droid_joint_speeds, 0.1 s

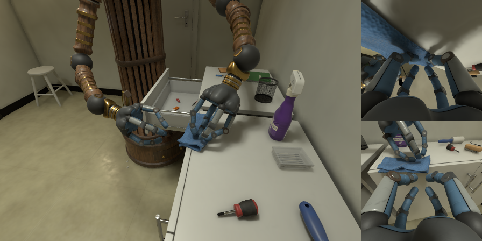R joints 100 24 -99 92 96 -36 58, 732 -291 807, 81 55 -21, 28 -67 -69, 36, tips 0 -28 179, 27 0 179, 0 28 179, -28 0 179. L joints 1 72 -96 39 118 -49 -109, 846 -190 832, 4 -61 -79, 67 60 -43, 28, tips 0 24 179, 24 0 179, 0 -24 179, -24 0 179. Torso joints 353. Camera 1188 -504 1223, -67 45 -59, 56 83 -1

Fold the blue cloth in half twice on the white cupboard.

[-0.07, -0.01, 0.07, -0.05, 0.02, 0.00, -0.02, 0.82, 0.000, 0.000, 0.000, 0.000, 0.000, 0.000, 0.000, 0.000, 0.000, 0.000, 0.000, 0.000, -0.19, -0.03, 0.15, -0.41, 0.11, -0.25, -0.39, 0.85, 0.000, 0.000, 0.000, -0.011, -0.005, 0.004, 0.000, 0.000, 0.000, 0.000, 0.000, 0.000, 0.001]
